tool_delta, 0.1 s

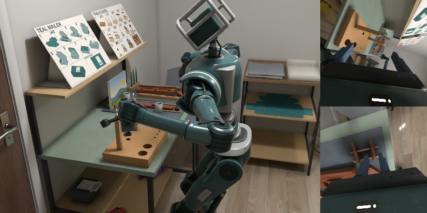R 170 770 2155, 8 96 26, 95 1 -31, 28. L -154 563 1203, -20 49 85, -10 -87 48, 110. Base. Camera 835, -1 39 92, 100 3 0

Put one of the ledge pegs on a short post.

R500498519500502500500 L500500500
